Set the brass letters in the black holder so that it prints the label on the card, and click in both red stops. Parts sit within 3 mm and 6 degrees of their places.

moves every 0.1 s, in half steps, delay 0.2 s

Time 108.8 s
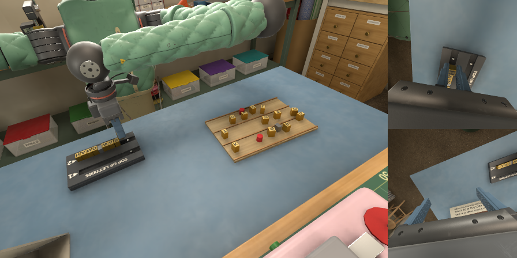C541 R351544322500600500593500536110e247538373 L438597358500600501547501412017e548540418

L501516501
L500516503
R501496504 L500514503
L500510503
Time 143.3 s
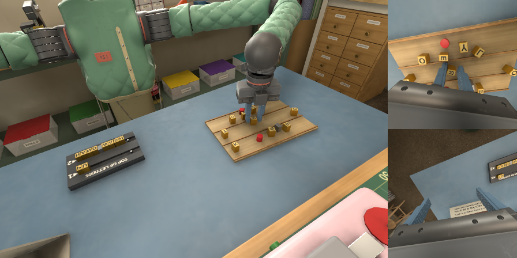C541 R352544323500600500593500536110e247538373 L538605374500600501600500501017e586551490

L500496503
L500486503500500500493
L499474501
L499460501
L494452500
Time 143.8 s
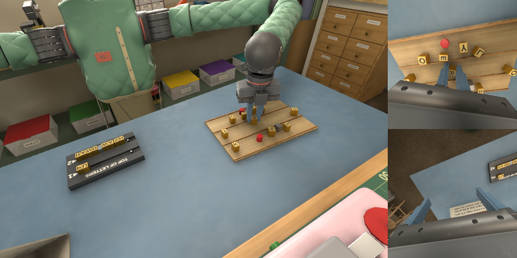C541 R352544322500600500593500536110e247538373 L538603374500600501600500501017e586550490

L482456496500504500500e494482477
L463468489500510500500e490480462
L435484481500518500500e487488445
L409494472500526500500e481490425
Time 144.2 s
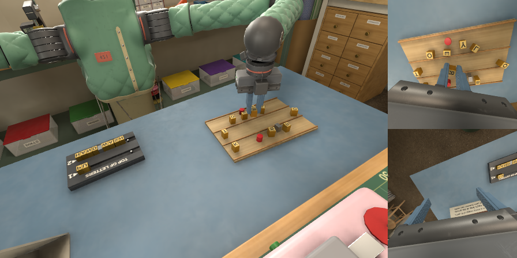C541 R352544323500600500593500536110e247538373 L535595373500600501600500499017e585546487

L397498468500528500500e475490414
L390498467500530500500e468490404
L391498468500530500500e464492403
L388496468499530501500e460490404
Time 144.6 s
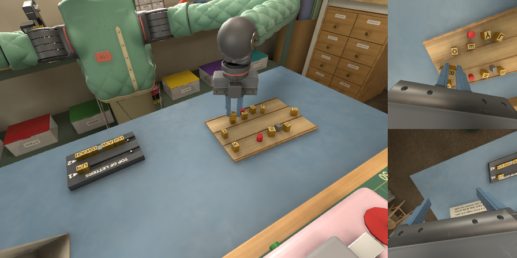C541 R352544322500600500593500536110e247538373 L518594367501600501598499482017e582544475

L391498468499530501500e456492405
L391498468499530501500
L390498467499530501500
L390498467501532501500e440500401
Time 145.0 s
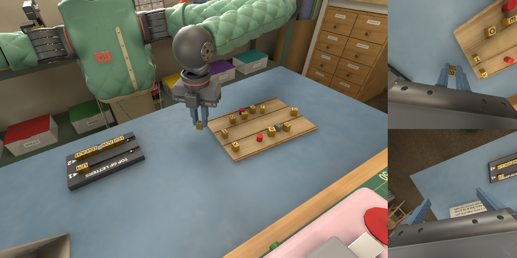C541 R351544322500600500593500536110e247538373 L490594358501600501590499457017e572541450

L394498468501530501500e437498407
L391498468499530501500e430496408
L390498467499532501500
L391498468499530501500
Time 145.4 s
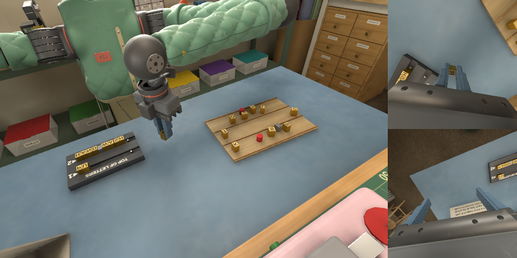C541 R351544322500600500593500536110e247538373 L465594350501600502578501437017e558539430

L390500467499530501500e420508416
L394502468499530501500e418506421
L404504472499526501500e423508433
L416506476499524501500
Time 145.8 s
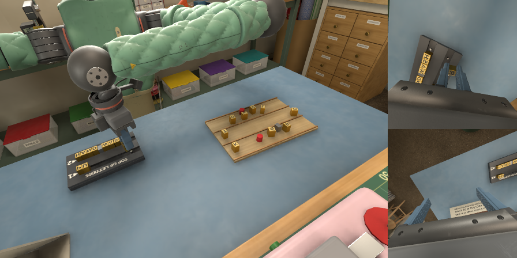C541 R351544322500600500593500536110e247538373 L444594342501600501563501422017e546539416

L442506485500516500500
L466506492500510500500
L484502496
L494500500
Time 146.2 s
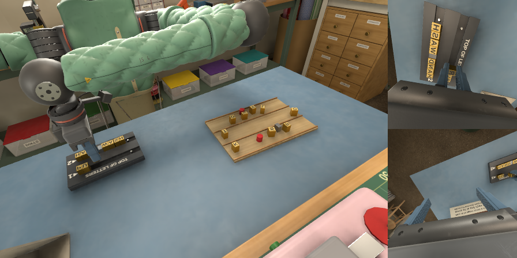C541 R351544322500600500593500536110e247538373 L425597336501600502548501412017e531540403

hold
hold
hold
hold
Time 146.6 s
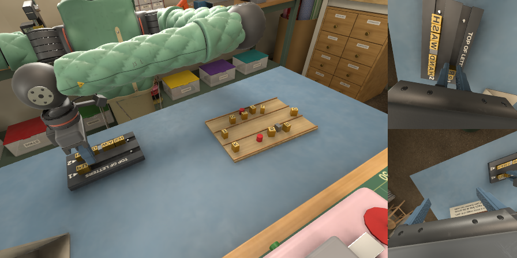C541 R351544322500600500593500536110e247538373 L423597336501600501547501412017e530541402

hold
L504496504
hold
L503496503
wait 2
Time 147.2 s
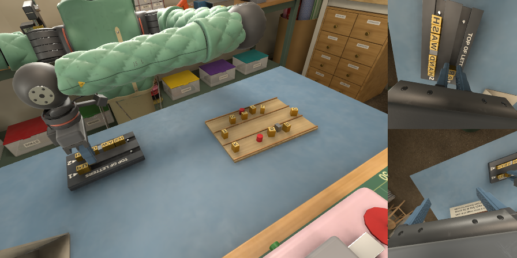C541 R351544322500600500593500536110e247538373 L424597336501600501547501412017e530541403

L500502500
L499506499
L499512499
L500516500
L501516501
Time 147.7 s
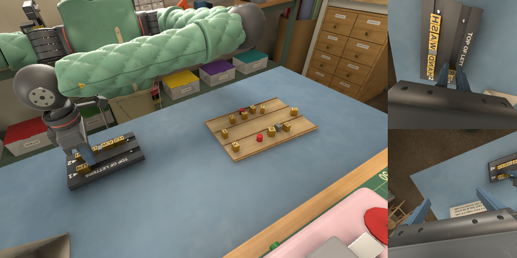C541 R351544322500600500593500536110e247538373 L423599335501600501547501412017e530542402

L501510504
L501506504
L501506501
L500504500
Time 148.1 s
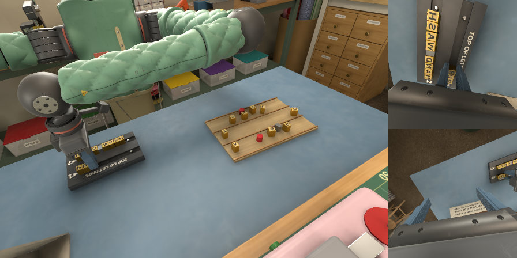C541 R352544322500600500593500536110e247538373 L423602335501600501547501412017e530544402

L499500501e490502493
hold
hold
hold
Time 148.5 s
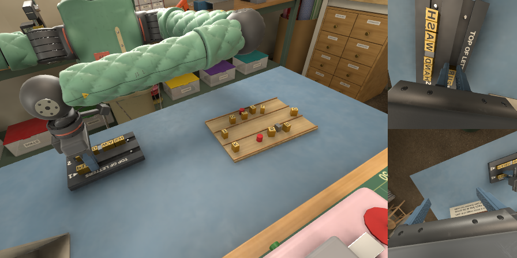C541 R352544322500600500593500536110e247538373 L423603335501600501547501412017e530543402

L501498501499502501514
L501498501499502501509
L500498503500500500500
L500498503
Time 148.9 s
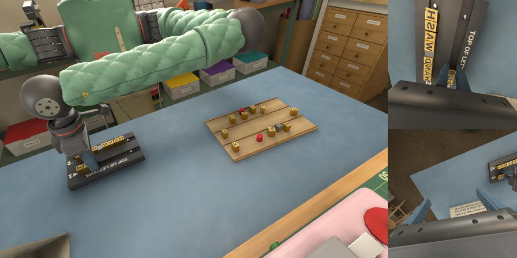C541 R351544322500600500593500536110e247538373 L423603335500600501546501411026e530544402

L500494503
L501488501
L501478501
L504468504
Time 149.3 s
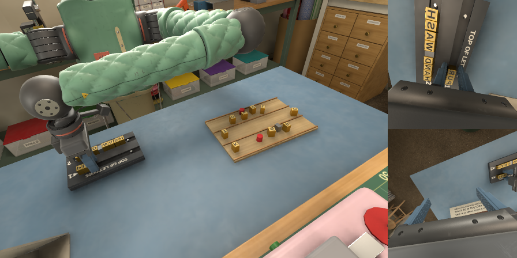C541 R351544322500600500593500536110e247538373 L423603335501600501546501411026e530543402

L513464507500504500500
L533470515500516500500
L558476524500528500500e543500531
L589486535500540500500e562506548
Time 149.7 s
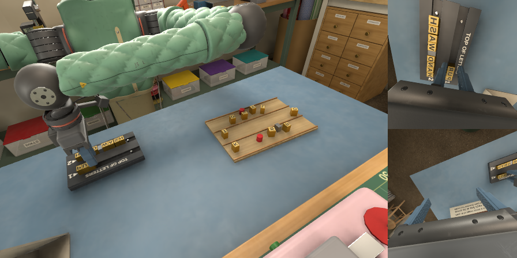C541 R351544322500600500593500536110e247538373 L426596336501600501541501409026e532541404

L606492543500550500500e575516560
L615496546501554501500e584524572
L612496546501554501500e577524573
L612498546500554500500e574522579
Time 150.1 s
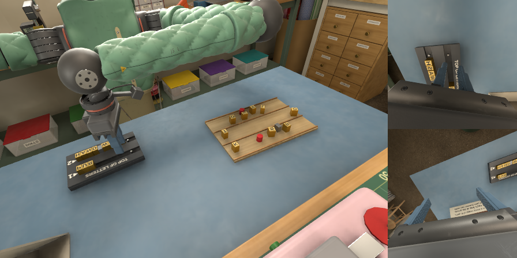C541 R352544323500600500593500536110e247538373 L448595345500600501507501400026e550542419

L615498546500554500500e570520583
L615496546501554499500e566522584
L616496547501556499500e561520589
L615496546500556500500e554518590
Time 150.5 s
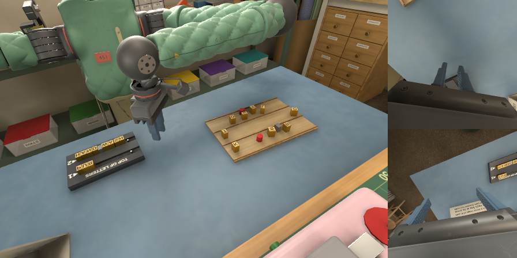C541 R351544322500600500593500536110e247538373 L474594355500600501465501406026e567546440

L616496545500554500500e551520593
L618496546500554500500e546522593
L616498547501556499500e539522589
L615502546501556499500e534520590
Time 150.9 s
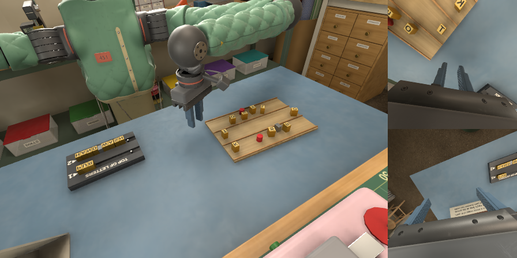C541 R352544322500600500593500536110e247538373 L499594365500600500430500429026e579550463

L613502545501554501500e529520588
L601506540501546501500e522520575
L586510535500540500500e516516564
L562512525499530499500e509510542
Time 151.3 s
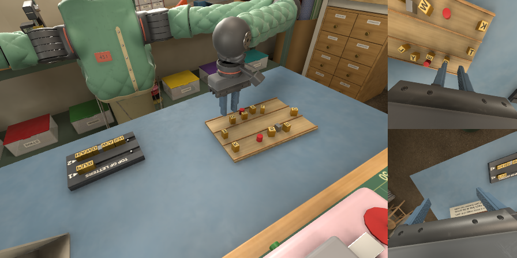C541 R352544323500600500593500536110e247538373 L523595375500600501408500462026e585554483

L535510515499518499500
R499498501 L516504507501508499500
L504502504
L500500503500500500500
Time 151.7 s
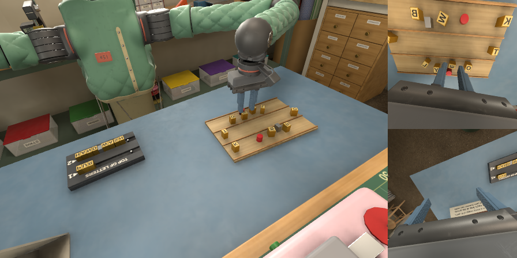C541 R352544323500600500593500536110e247538373 L533598378500600501403501477026e587555491

hold
hold
hold
hold
hold
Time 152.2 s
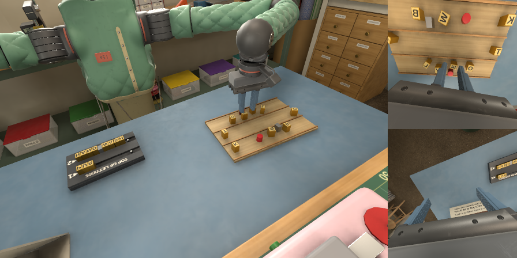C541 R352544322500600500593500536110e247538373 L533598379500600501403501477026e587555492

L497498500
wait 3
L497500503
L497506503
L499514501
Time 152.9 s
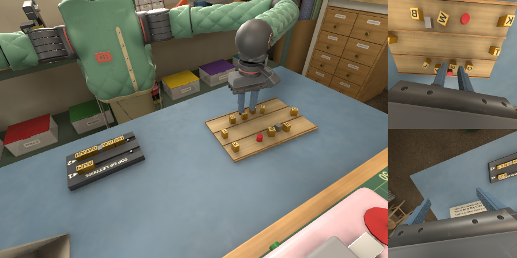C541 R352544323500600500593500536110e247538373 L532599378500600501403501477026e587556491

L499518501
L499520501
L500518503
L500512503
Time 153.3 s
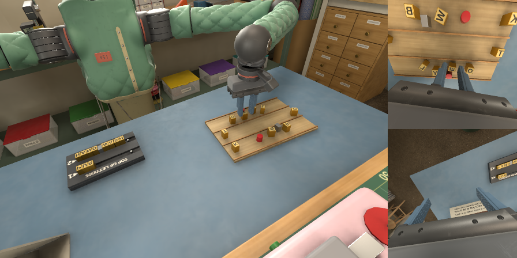C541 R352544322500600500593500536110e247538373 L532603378500600501403501477026e587557491

L501504501500502500484
hold
L499498501
hold
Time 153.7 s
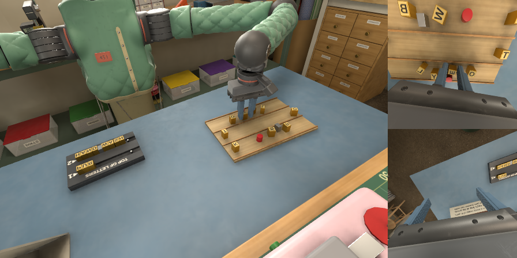C541 R352544323500600500593500536110e247538373 L532605378500600501403501478017e587558491

L499496501
L500486503500500500493
L500474503
L499460501
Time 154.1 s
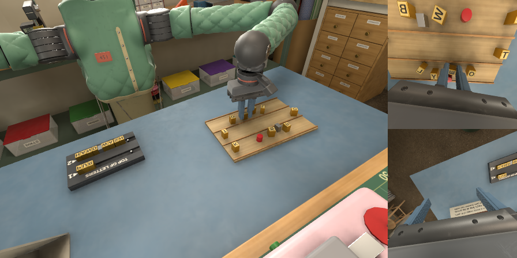C541 R352544322500600500593500536110e247538373 L532604378500600501403501478017e587558491

L496452499500498500500
L480458494500490500500
L462470487500480500500e490484456
L432482475499468499500e484480434
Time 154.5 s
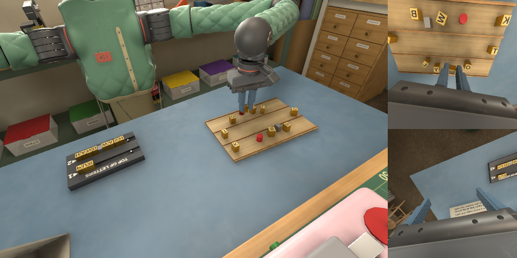C541 R352544323500600500593500536110e247538373 L530595378500600501403501474017e587555489

L406492467499454499500
L389498461500446500500
L384500458500444500500e464490391
L384498458500444500500e458486391
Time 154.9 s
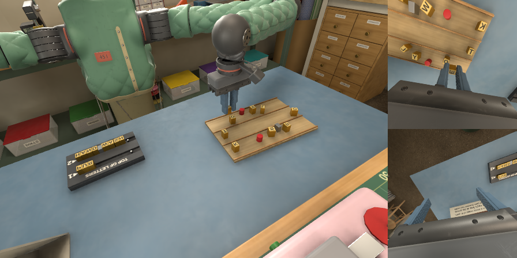C541 R352544322500600500593500536110e247538373 L512593370501600501417501445017e583552473

L384496458499442501500e451488390
L385498460497442500500e449490396
L385498460497442500500e440484396
L385498460500442500500
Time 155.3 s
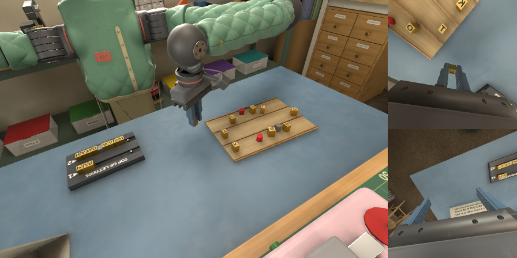C541 R352544322500600500593500536110e247538373 L486594360501600501448501415017e573548450

L387496458500444500500
L388498460499444501500e429492404
L388500460497444500500e420486407
L389500461499444499500e415486410
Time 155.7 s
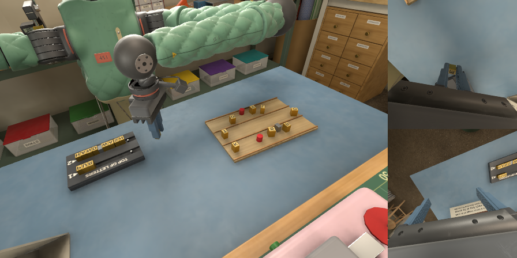C541 R351544322500600500593500536110e247538373 L460594350501600501489502401017e558544428

L389502461499444501500e415498416
L398502464499448501500e420498427
L414506471499456501500e425500437
L442504479497470500500
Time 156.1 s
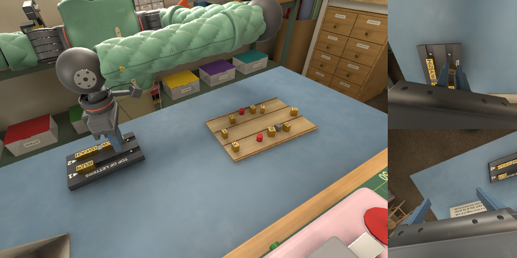C541 R351544322500600500593500536110e247538373 L436595341501600502531501405017e540541411

L463504489497482500500
L483502494499490501500
L494500500
hold
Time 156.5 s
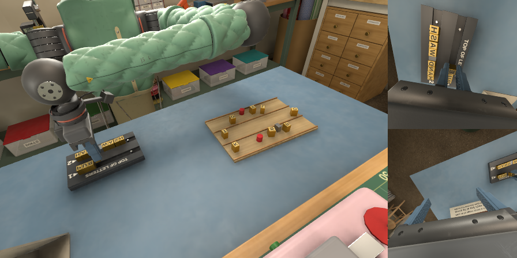C541 R352544322500600500593500536110e247537373 L426597337501600501546500411017e533540405

L500496503500500500500
hold
hold
hold
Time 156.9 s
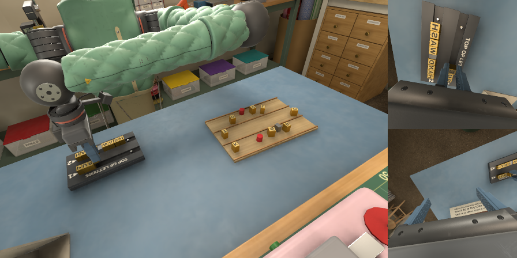C541 R351544322500600500593500536110e247538373 L426597337500600501546501411017e533540404

hold
L503498503
L506496503
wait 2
L500498503
